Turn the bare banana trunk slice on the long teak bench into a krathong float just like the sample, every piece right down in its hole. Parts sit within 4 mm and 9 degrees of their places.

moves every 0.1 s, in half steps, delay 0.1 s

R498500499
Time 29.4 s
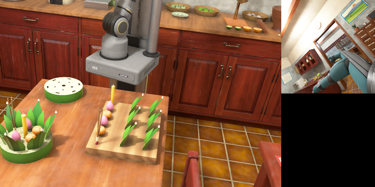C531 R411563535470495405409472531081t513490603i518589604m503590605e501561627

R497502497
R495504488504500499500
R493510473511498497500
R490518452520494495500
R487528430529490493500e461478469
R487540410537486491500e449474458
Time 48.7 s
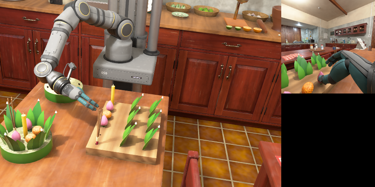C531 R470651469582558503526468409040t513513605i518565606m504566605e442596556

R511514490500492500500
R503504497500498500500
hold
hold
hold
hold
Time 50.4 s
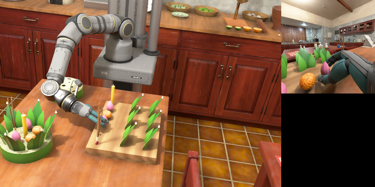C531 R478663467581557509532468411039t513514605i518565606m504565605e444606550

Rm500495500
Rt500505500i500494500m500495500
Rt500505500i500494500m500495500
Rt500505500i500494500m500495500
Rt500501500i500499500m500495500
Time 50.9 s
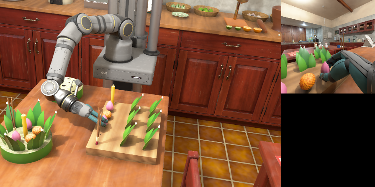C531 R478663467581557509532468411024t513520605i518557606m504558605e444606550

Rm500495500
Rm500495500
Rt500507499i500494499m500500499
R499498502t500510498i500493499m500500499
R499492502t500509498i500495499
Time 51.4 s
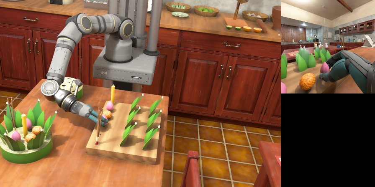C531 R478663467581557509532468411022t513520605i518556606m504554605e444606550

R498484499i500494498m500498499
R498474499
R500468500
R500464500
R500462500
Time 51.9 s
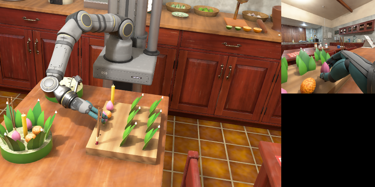C531 R477659467581558509532468411022t512521605i518555605m504555605e444603551

R500472500
hold
hold
hold
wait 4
Rt502508498i499495499
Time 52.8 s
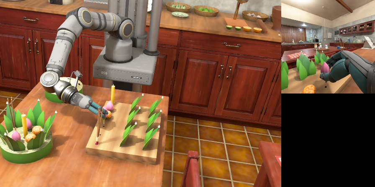C531 R477655467581557509532468411021t512521605i518555605m504555605e444600551

hold
hold
R492486514500508500500
R483474533502514501500
R465464561502520501500
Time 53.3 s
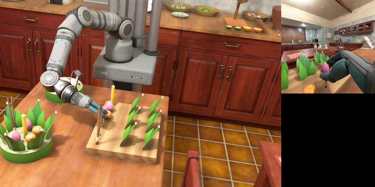C531 R477654468582557507530468410021t513521605i518556606m504555605e444599552

R451466584504522501500
R440470602504520501500
R436474609504518501500
R433478611502516501500
R433482611502516499500
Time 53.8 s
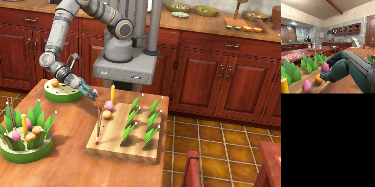C531 R466647487581558495516470406021t513521605i518556606m504555605e439582569

R433486613502514499500
R433488613504514499500
R433490613504514501500
R433492613504514501500
R433496613502516499500
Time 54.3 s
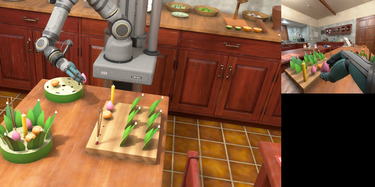C531 R450644513580559486503472404021t513521605i518556606m504555605e442570588

R433498613502516499500
R433504613504518499500
R435510607504520499500
R445524589504522499500
R459536568504520499500
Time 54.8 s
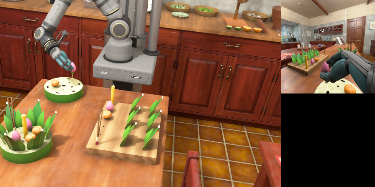C531 R438645534578559477490474404021t513521605i518556606m504555605e444567597

R477542539502514499500
R490540516
R497528503
hold
hold
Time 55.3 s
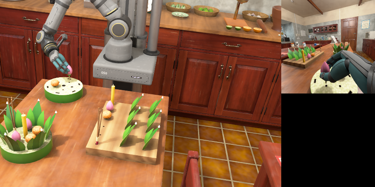C531 R433653541576558471483475405021t513521605i518556606m504555605e440570601

hold
R501500498
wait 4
R499500498
hold
hold
hold
R500504500496500499500t500507499i500493499m500499500
R500510500492500500500
R498512499492500500500
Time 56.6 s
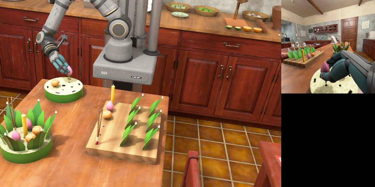C531 R433653541576558471483474405022t513521605i518555606m504555605e440571601

R498510499
R498508499
R501508498
R501508498
R501510498
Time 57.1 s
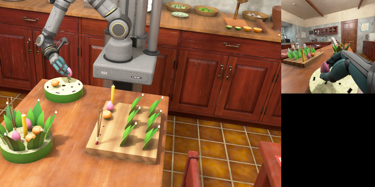C531 R433656541576557469483471406022t513521605i518555606m504555605e437573601

hold
hold
hold
hold
hold
hold
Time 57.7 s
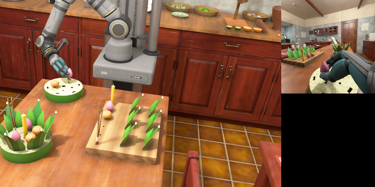C531 R433656541576557469483471406021t513521605i518555606m504555605e437574601

hold
R501494498
R501488498
R501482498
R500482500
R500488500
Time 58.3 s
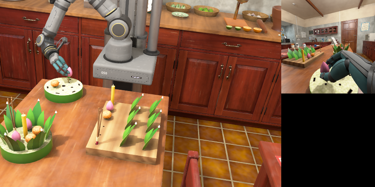C531 R433655541576557469483472406021t512521605i518555606m504555605e438573601

hold
hold
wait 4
R499500498509500488500t502507499i499494498
R497502497518500480500
R497502497517500482500
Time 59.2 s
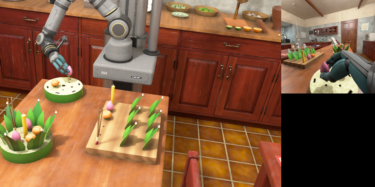C531 R433653541577556469482473405021t512521605i518555606m504555605e438572601

hold
R500500500503500497500
hold
hold
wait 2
R501504496497500503500
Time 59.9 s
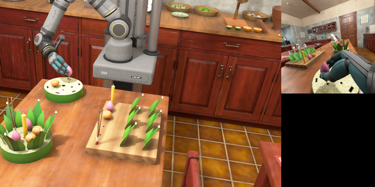C531 R433654541581552473481481404021t513521605i517555606m504555605e438573600

R501508496497500505500
R501510496497500505500
R501512498
R501512498
R500514500
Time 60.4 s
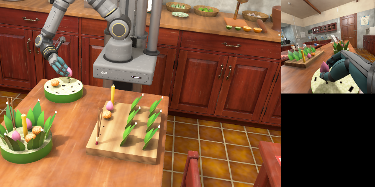C531 R433656540580553472481479404021t513521605i517555606m504555605e437574600

hold
hold
Rt499507498
R501502498
hold
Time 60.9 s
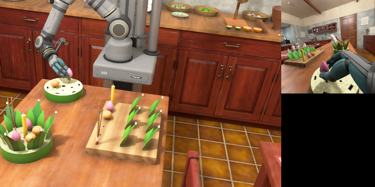C531 R433657541580554472481479404021t514522605i517555606m504555605e436575600

hold
hold
R501496498t498506499
R501490498
R501486498
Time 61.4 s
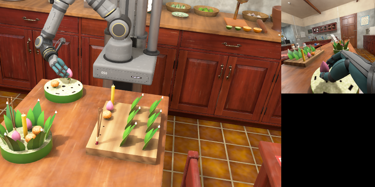C531 R433657540580554472481479404021t513521605i517555606m504555605e436575600

R501484498
R500488500
hold
Rt502507499
hold
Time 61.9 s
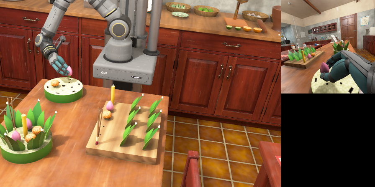C531 R433654540580554472481479404021t512521605i517555606m504555605e438573600

hold
hold
hold
R499498498513500497500
R497496497524500494500
R497496497522500494500
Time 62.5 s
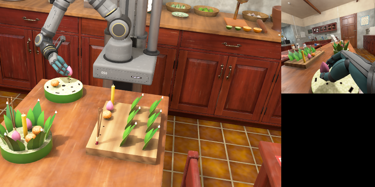C531 R433654541580554474481483403021t512521605i517555606m504555605e439572599

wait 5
R501500498
hold
hold
R500504500499500502500
R500508500499500504500
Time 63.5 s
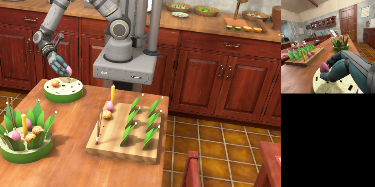C531 R433654540581554478481490402021t512521605i517555606m504555605e439571598

R500512500
R500512500
R500514500
R500512500
hold
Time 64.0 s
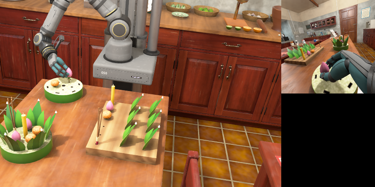C531 R433657541581555478481490402021t512521605i517555606m504555605e438572598

R501504498
hold
hold
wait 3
R500508500
R500516500
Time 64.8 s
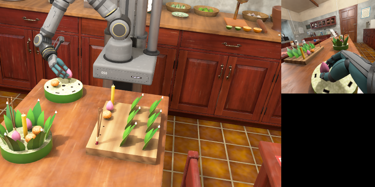C531 R433657541581555478481490402021t512521605i517555606m504555605e437573598

R500522500
R499522498t501505499i500496499
Rt500502500i500499500
Rt500499500i500501500m500501500
R500502500t500499500i500501500m500502500
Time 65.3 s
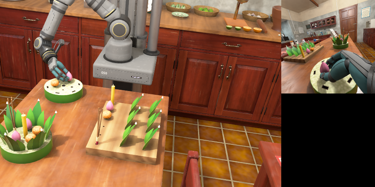C531 R433661541581555478481490402022t512520605i518555606m504555605e435576598

Rt500498500i500502500m500503500
Rt500498500i500502500m500503500
Rt500495500i500507500m500505500
Rm500506500
hold
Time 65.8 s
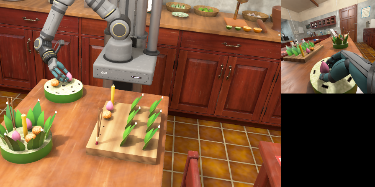C531 R433662541581555478481490402029t512517605i518559606m504559605e435576598

Rt501499499i500502499
hold
hold
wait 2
R490482499
R483464495t500497500i500503500m500503500
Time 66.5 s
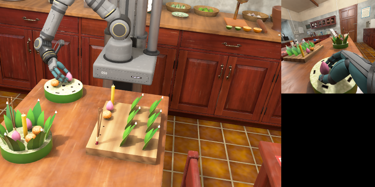C531 R433662541581555478481490402036t513515604i518564605m504564605e435576598

R485446479495496503500
R499442456490492506500
R527452429486488507500
R554468407486488507500
R571484395486490505500
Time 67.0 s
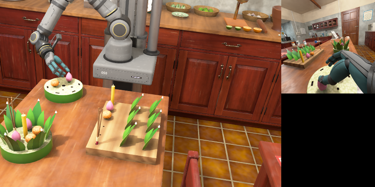C531 R433651533580556479486484402042t513512604i518567605m503566605e439572595

R578492392489490503500
R582496393489492503500
R584500394491492504500
R584504394491494504500
R584506394489494503500
